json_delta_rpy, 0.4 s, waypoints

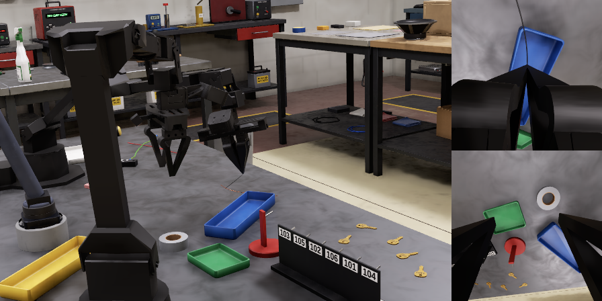R 215 -205 179, -2 -1 -100, 3 100 -1, 66. L 434 -19 88, 11 -16 -98, 82 -55 18, 0. Camera -95 -1285 497, 35 90 -26, 92 -38 -6

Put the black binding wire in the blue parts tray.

{"right": {"position": {"x": 0.2, "y": 0.2, "z": 0.1}, "rotation": {"roll": -0.7, "pitch": 0.2, "yaw": 0.0}}, "left": {"position": {"x": -31.6, "y": -56.2, "z": -10.0}, "rotation": {"roll": -3.9, "pitch": -6.3, "yaw": -13.5}}}
